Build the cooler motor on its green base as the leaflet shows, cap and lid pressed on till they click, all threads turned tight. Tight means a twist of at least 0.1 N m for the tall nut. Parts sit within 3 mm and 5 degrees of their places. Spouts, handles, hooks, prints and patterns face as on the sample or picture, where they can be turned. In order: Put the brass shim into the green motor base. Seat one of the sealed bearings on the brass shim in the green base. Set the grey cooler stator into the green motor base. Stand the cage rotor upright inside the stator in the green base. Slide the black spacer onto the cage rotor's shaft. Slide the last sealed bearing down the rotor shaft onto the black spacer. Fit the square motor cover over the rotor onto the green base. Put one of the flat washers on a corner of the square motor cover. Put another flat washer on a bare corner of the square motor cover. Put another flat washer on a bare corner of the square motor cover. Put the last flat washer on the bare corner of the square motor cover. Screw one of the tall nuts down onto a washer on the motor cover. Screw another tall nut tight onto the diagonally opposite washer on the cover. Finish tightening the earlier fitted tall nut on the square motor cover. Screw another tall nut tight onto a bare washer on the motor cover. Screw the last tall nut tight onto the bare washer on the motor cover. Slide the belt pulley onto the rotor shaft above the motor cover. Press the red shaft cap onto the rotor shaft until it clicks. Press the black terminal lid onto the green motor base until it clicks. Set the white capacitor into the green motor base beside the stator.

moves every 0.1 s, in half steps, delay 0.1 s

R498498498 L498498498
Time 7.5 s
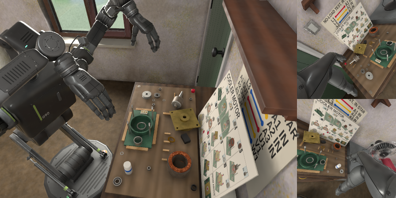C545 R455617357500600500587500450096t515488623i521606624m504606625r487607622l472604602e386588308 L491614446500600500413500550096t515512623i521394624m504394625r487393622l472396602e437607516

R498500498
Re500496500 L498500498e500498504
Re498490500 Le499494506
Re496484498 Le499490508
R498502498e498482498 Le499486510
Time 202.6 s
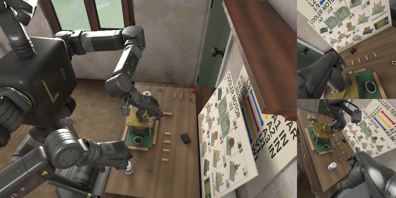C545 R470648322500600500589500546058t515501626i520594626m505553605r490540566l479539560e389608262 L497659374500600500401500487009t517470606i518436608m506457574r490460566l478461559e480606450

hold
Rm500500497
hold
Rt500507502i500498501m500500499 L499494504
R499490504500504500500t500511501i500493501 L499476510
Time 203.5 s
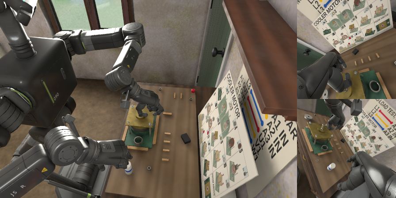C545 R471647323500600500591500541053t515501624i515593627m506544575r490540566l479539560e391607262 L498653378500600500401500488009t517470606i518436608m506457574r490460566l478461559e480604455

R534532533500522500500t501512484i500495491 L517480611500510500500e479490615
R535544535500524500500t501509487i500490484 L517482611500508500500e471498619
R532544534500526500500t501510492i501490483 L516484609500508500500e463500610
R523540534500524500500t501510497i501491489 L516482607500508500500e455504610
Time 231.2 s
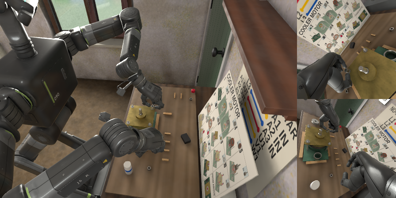C545 R496648334500600500574501567009t518530606i518564608m506543574r490540566l479539560e419608270 L500663397503599511404500528010t517471607i518436608m506456574r490460566l479461559e475598479

L497500503502380501500e520506391
Re500498500 L495500503502380501500e507482392
Re500500500 L495498503502378501500e499472396
L494498505502382501500e492468408
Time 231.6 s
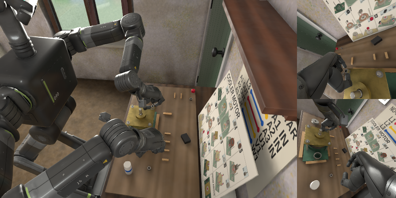C545 R496649334499600500574501567009t518530606i518564608m506543574r490540566l479539560e419608270 L500663397494599510414500449010t517471607i518436608m506456574r490460566l479461559e479597458

L495496503502394501500e488472426
L495498503500412500500e489478438
L498496501500446500500e492486464
L499498502499478502500
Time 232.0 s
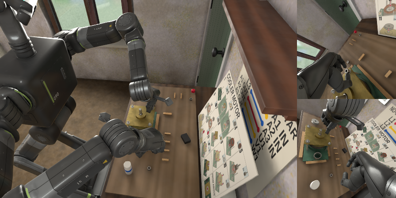C545 R496649334500600500574500567009t518530606i518564608m506543574r490540566l479539560e419608270 L499663397489599505465500406010t517471607i518436608m506456574r490460566l479461559e477591443

hold
L497498503500500500500
hold
hold
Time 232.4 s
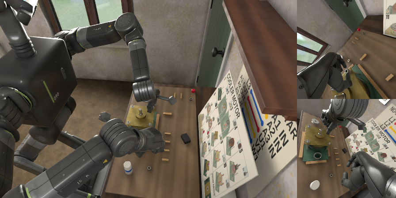C545 R496648334500600500574501567009t518530606i518564608m506543574r490540566l479539560e419608270 L499663397488599504470500405010t517471607i518436608m506456574r490460566l479461559e477590442

L499498502t500495500i501505500
Li501506500
hold
Lt500502499i500506499
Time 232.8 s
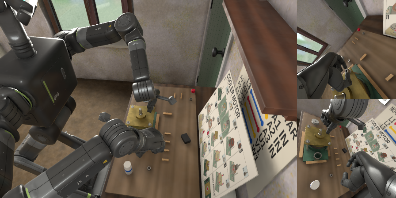C545 R496648334500600500574500567009t518530606i518564608m506543574r490540566l479539560e419608270 L499663397488599504469500405006t517468607i518440608m506456574r490460566l479461559e477590442

Lt500502499i500506500
Lt500500499i500501499
Lt501495498i501502498m500500498r500500499l500500499
Lt501491497i501504496m500500497r500500497l500500497
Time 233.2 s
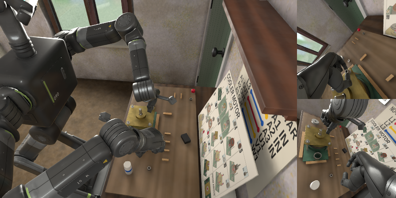C545 R496648334500600500574501567009t518530606i518564608m506543574r490540566l479539560e419608270 L499663397488599504469500405005t517469607i518443608m506456574r490460566l479461559e477590442

Lt501492496i501506496m500500497l501500497
Lt500492496i501508496m500500497r500500497
L499498504498510499500m500500497r500500497l501499498
L499498504498536499500m500500497l500500498
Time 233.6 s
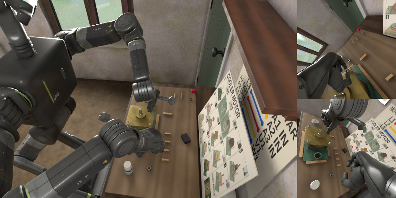C545 R496648334500600500574500567009t518530606i518564608m506543574r490540566l479539560e419608270 L499663397488599504469500405003t518467606i518443608m506456570r490460562l479461556e477590442

L501498504500566500500m500500497r500500497l500500498e496476522
L501498502500596500500m500500497r500499497l500500498
L501498502500610500500
L501500502500618500500m500500497r500499498l500499498e493472573
